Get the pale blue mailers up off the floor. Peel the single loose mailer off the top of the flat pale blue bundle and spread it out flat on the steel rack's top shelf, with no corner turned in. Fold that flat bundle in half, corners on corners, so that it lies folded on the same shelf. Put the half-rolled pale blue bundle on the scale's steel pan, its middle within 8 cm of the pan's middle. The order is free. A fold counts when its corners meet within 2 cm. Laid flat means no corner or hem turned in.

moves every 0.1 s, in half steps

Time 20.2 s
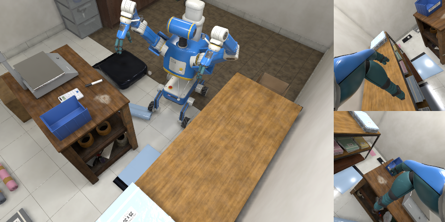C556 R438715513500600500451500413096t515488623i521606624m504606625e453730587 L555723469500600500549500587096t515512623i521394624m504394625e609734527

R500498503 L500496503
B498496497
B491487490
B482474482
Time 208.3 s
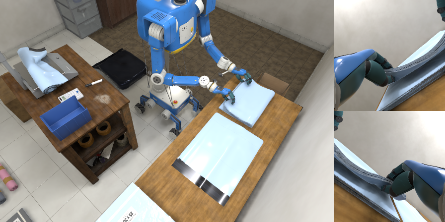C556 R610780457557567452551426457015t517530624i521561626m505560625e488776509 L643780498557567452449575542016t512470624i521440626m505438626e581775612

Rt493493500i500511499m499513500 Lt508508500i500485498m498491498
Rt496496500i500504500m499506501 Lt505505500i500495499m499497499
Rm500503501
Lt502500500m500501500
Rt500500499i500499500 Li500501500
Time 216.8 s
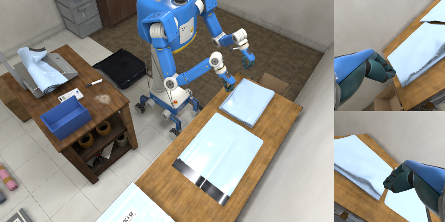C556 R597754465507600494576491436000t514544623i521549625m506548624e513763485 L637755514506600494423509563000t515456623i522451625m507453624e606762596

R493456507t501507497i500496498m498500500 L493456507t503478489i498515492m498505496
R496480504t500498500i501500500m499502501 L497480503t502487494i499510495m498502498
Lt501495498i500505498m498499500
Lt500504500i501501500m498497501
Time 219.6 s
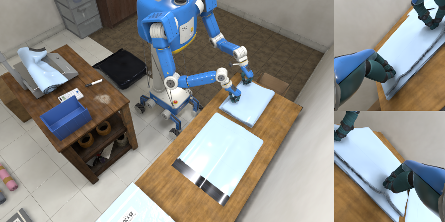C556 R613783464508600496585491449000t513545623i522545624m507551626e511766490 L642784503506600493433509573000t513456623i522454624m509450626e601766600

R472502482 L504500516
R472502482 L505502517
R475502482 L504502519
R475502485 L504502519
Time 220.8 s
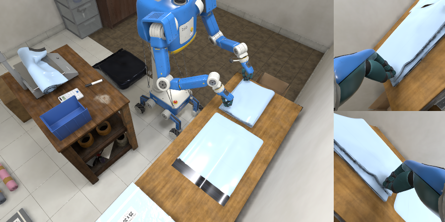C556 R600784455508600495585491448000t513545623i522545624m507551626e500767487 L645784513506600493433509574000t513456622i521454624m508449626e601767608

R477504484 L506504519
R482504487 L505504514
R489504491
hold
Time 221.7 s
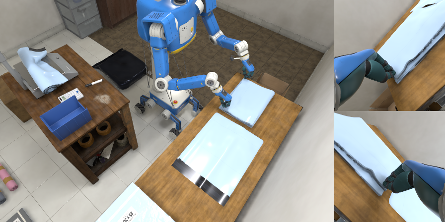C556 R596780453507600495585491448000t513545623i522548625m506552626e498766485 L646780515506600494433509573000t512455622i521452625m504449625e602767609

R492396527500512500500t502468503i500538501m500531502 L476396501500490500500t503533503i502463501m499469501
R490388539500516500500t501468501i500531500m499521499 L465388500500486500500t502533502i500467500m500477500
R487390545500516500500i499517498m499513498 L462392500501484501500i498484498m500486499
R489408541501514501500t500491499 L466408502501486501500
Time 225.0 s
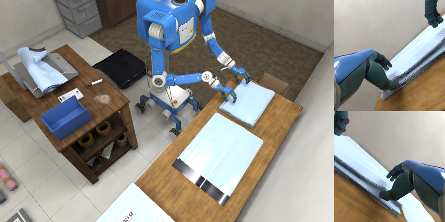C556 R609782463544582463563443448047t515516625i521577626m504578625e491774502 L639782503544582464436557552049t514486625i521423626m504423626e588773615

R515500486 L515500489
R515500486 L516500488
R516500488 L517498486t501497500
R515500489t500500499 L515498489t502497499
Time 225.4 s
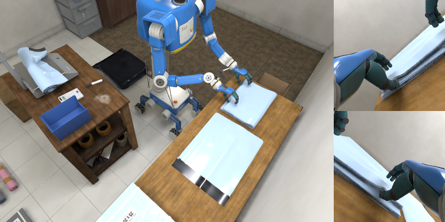C556 R612782460544582464563443448047t515515625i521577626m504578625e493773499 L642782501544582464436557552048t515485625i521423626m504423626e589772612

R507502493 Lt502497499
Rt501500499 Lt501498499
L497498500
Lt500499500
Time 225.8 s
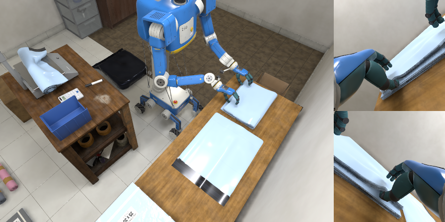C556 R613782460544582464563443448047t515515624i521577626m504578625e494773499 L642782500544582464436557552045t516483624i521423626m504423626e590772612

hold
R501500499505500506500t501501501 L501498499505500506500t499501501
R503500497512500513500 L504498496514502515500
R506502495519500523500 L507498493520502525500
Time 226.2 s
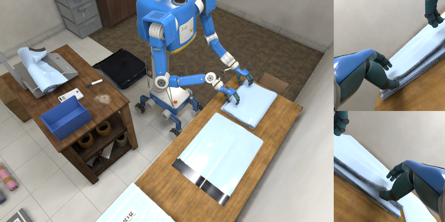C556 R613783460539586468567450445046t515516625i521577626m504578625e496772497 L642783500539587468433550555046t515484625i521423626m504423626e592771610

R506504495523500528500 L507502493524502529500e548478463
R506504495526500531500 L507502493526500531500e547474456
R506504495526500531500t500499500 L509502495526500531500
R504502496523500528500 L504502496523500528500
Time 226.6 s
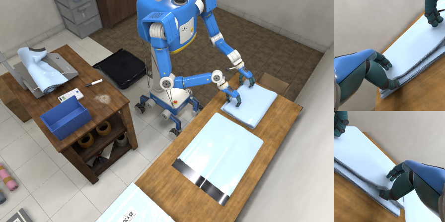C556 R614784459520597484574474438045t516517625i521577626m504578625e504768490 L643784499519597484426525562047t515484625i521423626m504423626e600767603

R503502497518500522500 L503502497518500522500
R501500499509500513500t500498500 L501500499511500512500
hold
R499500501501500501500 L499498501501500501500
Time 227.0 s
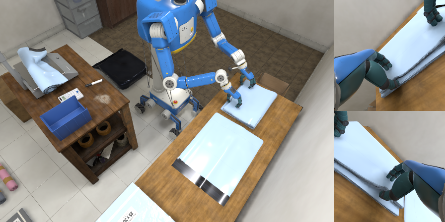C556 R614785459512599490576484437047t516515625i521577626m504578625e510765487 L643785499512599490424515563047t515484625i521422626m504422626e603764598

Rt499500500i500501500
hold
R499502501m501500500
R499504501 L499502501i501500500
L499504501
R499504501 L500504500
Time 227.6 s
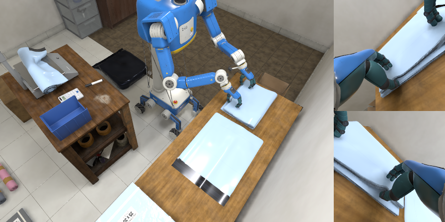C556 R614785459512599490576484437047t515516625i521578626m504578625e510765487 L643785499512599490424515563047t515484625i521422626m504422626e603764598

R500506500 L500504500m500500499
Ri499500499m500499500
hold
hold
Rt500505500i500496501m500495501 Lt500494500i500505500m500504501
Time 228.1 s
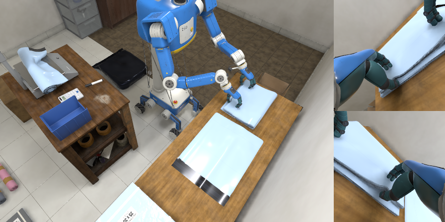C556 R614785459512599490576484437047t515516625i521578625m504578625e510765487 L643785499512599490424516563047t515484625i521422625m504422625e603764598

R500504500501500501500 L501502499501500501500
R501504499504500504500t500505500 L503500497504500504500i500505500
R503506497507500507500t500505500i500494500m500497500 L504502496505500506500t500499500i500506500m500505500
R506506497510500510500i500494500m500499500 L506504495508500509500i500506500m500506500
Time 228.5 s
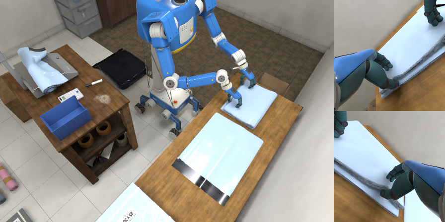C556 R614784458510599492577487437039t515521625i521574626m504575626e511764487 L644785498510599492424513563043t515484625i521426626m504425626e604764597

R507504496511500515500t500505500i500493500 L506504495511500515500i500506500
R506504495514500517500t500505500i500493500 L507504493514500517500i500507499m500506499
R507506493516500520500t500506500i500498499m500501500 L507504493516500520500i500507499m500506499
R507506493519500520500t500506499 L507506493519500520500i500507500m500506500
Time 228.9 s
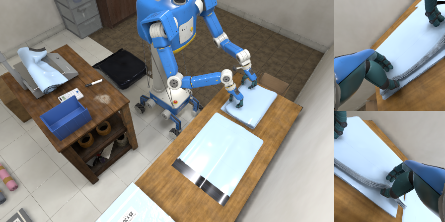C556 R615784457499600501577501436033t515525625i521572626m504573625e517761484 L645784497499600500423499564039t515485625i521431626m504429625e606760591

R507506493518500522500t500506499 L506506495519500520500
R506508495516500520500t500506500 L507506496518500522500i500506500m500505500
R506508495515500519500i501501500 L506508497516500520500i500508499m500506499
R506508495515500516500t499504500 L506510497514502517500i500508499m500506500
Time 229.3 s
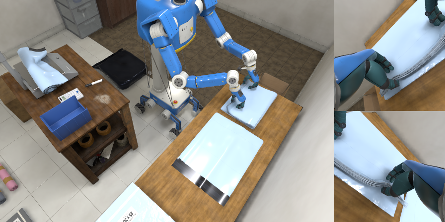C556 R616783457487599511576517437027t516529625i521570625m504571624e525756482 L646783496487599510424483563033t515484625i521437626m504435625e610755584

R506508495511500515500t499506499 L503508497512500513500i500503499m500505500
R503508497507500510500t499507499 L500508500510500510500m500504500
Ri500503501 Lm500505500
R500508500 Lm500505500
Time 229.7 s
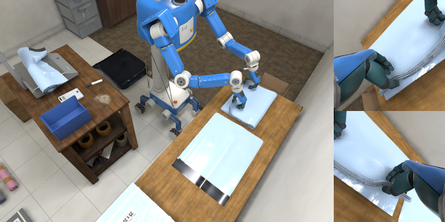C556 R617783456482597514575523438022t515533625i521570624m504571624e528753481 L646783496482597514425477562029t515483625i521438625m504441625e611753581

R500508500500500500500t500505500 L498508504500500500500i499500500m500505500
R500508500497500497500 L498510504497500497500m500505500
R499508501496500493500t500505500 L498510504497500494500t500499499m500505500
R499508501495502491500t500507499 L498510504496500493500i500499500m500505500
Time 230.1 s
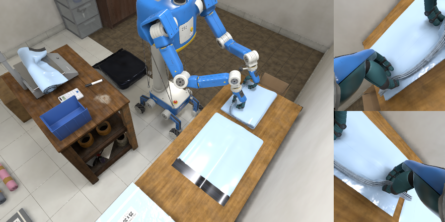C556 R616783457486598512576519438021t515535625i521570625m504572624e527754481 L646783496485598512425481563026t515483625i521438625m504447625e611754582

R499510501492502491500t500507499 L497510506495500491500m500505500
R500510500490500490500t500507499 L497510506493500490500m500505500
R499508501490500490500t500508498i500497500m500499501 L498508504492500488500t501490499i500503499m500501499
R499508501490500490500t502519492i500490498m500495499 L498510504492500488500t502478496i500510497m501504497
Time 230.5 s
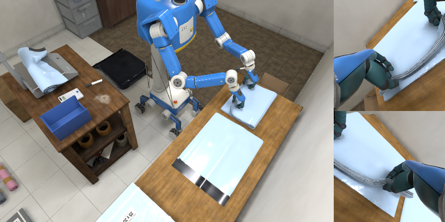C556 R616783457493600506577509436016t515539625i521570625m504571625e523757482 L646784496493600506424491564020t515480624i521438624m504452625e609757586

R500508500490500490500t503529486i500483495m500491498 L498510504492500488500t503468492i499517494m501507495
R499508499492500488500t503529486i500483495m500490498 L498508504492500491500t503470491i499518494m501508496
R497508500493500490500 L500506503492500491500t503472491m501509496
R499508499495500494500 L501508501t503472491i500509497m501511495
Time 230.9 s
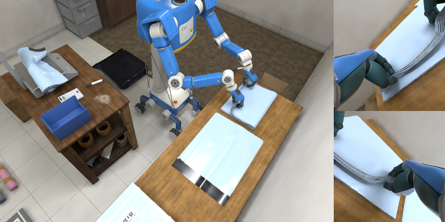C556 R616784457500600501577500437010t516543624i521567624m504569625e519760484 L646784497500600500423500564008t516473624i520449622m506451625e607759590

Lt503471490i500510496m500512495
Ri499483495 Li499511496
R501510499500502500500 Lt503469489i499512495
hold
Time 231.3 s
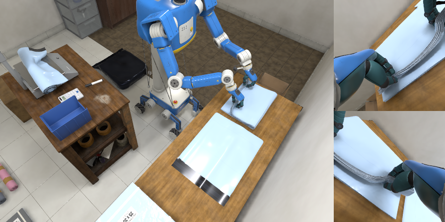C556 R616784457501600499577499436010t516543624i520567625m504569625e518760484 L645784497500600500424500564006t515473624i522452622m504452625e607760590

Rt503527486 Lt503468488i498512495
Lt503467488
hold
R500508497 Li502513494
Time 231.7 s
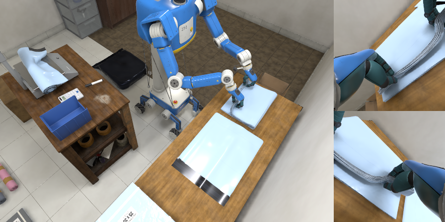C556 R616784457501600499577499436010t516543624i520567625m504569625e518760484 L645784496500600499424500564007t514474624i517451623m504453626e607760590

R500508497499500499500 L503508503500498497500
R499500499492500491500 L501500504492498488500
R497490500484502482500 L498492507484498480500
R496482501480502475500 L497484508478498474500
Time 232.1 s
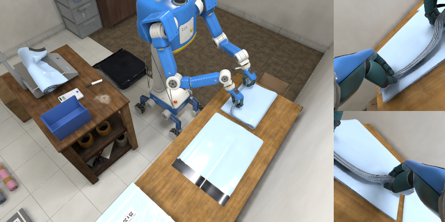C556 R616783457509599493577489437009t516544623i520567625m504569625e515762485 L645783497509599493423511563006t514473624i517451623m504452626e605762593

R494476503477502472500m501492497 L494478511477498469500
R491474503476500471500 L492476512477500469500t505467488
R490476504474500469500t503526487 L490478512477500469500
R488476505476500471500 L491480511476500471500i502515493
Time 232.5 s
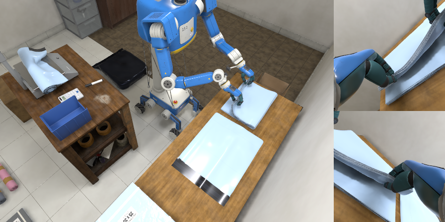C556 R616779457527593478572465440008t516546623i521569625m504569625e506767489 L645779498528593478428536559006t514471624i517449624m504451627e600766602

R488478508476502471500 L490482510476500471500
R488476508476500471500 L487482509476500471500i500517492
R488478508477500472500 L486484508478500474500t502469488
R490482507485500481500i500480493 L491488505486500483500i495515493
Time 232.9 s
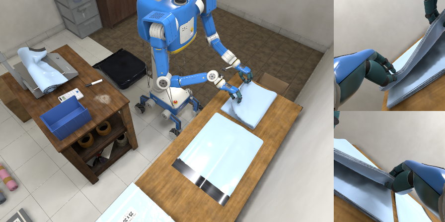C556 R615775458543583464564444447008t516547622i521570626m504570625e498771495 L644776499544582464436557552003t516469624i523449625m504451627e594770609

L497492503493500493500i496516492
Ri499479493 Li497517492
L499500501i499517491
R499494501499500499500 Li499514493
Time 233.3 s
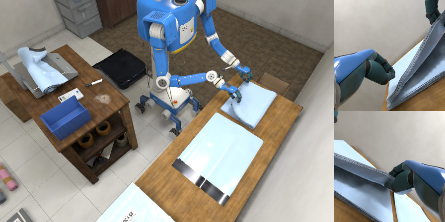C556 R615775458544582463563442448008t516547622i521570626m504570625e497771496 L644776499545581463437559551000t515460622i521452624m504458623e592771610

hold
R497494503
Lm500502497
hold
R499496501
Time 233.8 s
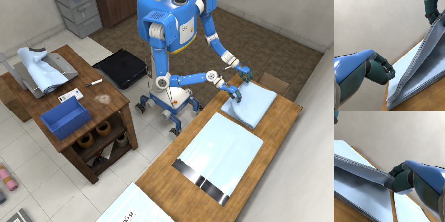C556 R615775458544582463563442448008t516547622i521570626m504570625e497771496 L644776499545581463437559551000t515459622i521452624m504457623e592771610

Lm501502498
Lt503482491
Li498514493
Lt502483491i498513493
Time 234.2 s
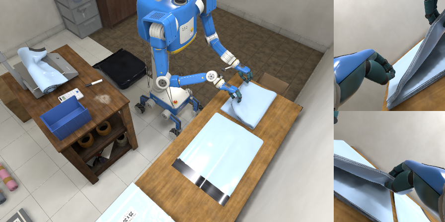C556 R615775458544582463563442448008t516547622i521570626m504570625e497771496 L643776499545581463437559551000t515458621i521451624m504456623e592771610

L497496503t502486492i499511494m500502498
R497490503 L487494507t501494496i500503498m500495501
R499484501 L477494513t499512501i501485503m499483503
R499478501 L468494516501500501500t498527503i500470504m499470504
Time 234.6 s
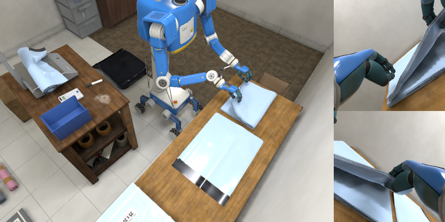C556 R615774458544582463563442448008t516547622i521570626m504570625e498771496 L641775500545581463437559551003t515463621i523444625m504445625e591772611

R499476501499500499500 L468496516t499528503i501476502m500473502
R500472500 L474504510501502501500t500518502i499482500m501484500
R501468499 L480516505i498493499m501493499
R501468499 L490526498
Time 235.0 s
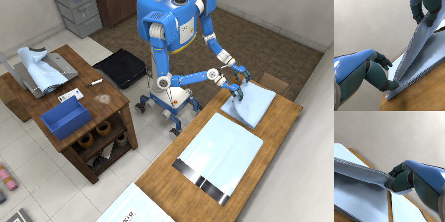C556 R616769457545581463563442448008t516547622i521570626m504570625e499771495 L636777502544582463437557552049t514486624i522421626m504423625e588773613

R500472500 L496528493t500499501m500499500
R497480500 L499518496i500501499
R496484501 Lt501499500
hold
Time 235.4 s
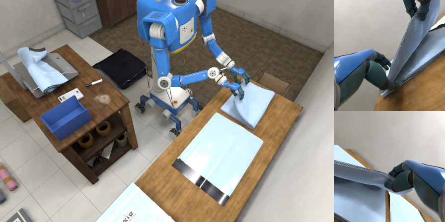C556 R616766457545581463563442448008t516547622i521570626m504570625e500770494 L636781501544582463437557552048t515485624i522422625m504422626e586773613

R497492503
Lt500499500i499500500
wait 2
L507496493
L516496488
